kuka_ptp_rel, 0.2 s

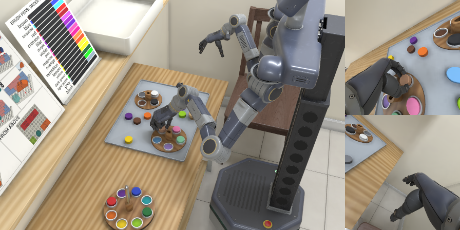R joints 6 12 33 119 16 -100 -33, 402 -342 118, 0 0 -100, 100 0 0, 96, tips 15 -12 123, 21 106 124, 4 106 125, -13 107 122, -28 104 102. L joints 49 47 -94 100 12 -83 74, 500 181 39, 0 0 -100, -92 -38 0, 27, tips 15 -26 124, 23 -68 125, 6 -68 125, -10 -42 56, -22 -42 51. Torso joints 557. Base. Camera 63 1384 1357, 22 -68 -70, -95 -31 0

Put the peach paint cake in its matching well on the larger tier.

L: PTP_REL {A1 0.18, A2 -0.40, A3 -0.58, A4 -0.18, A5 -0.93, A6 0.45, A7 0.38}
L: GRIP(12.5)
L: SET_thumb({thumb_x -1.0, thumb_y -0.5, thumb_z 0.1})
L: SET_middle({middle_x 1.1, middle_y 0.2, middle_z -0.3})
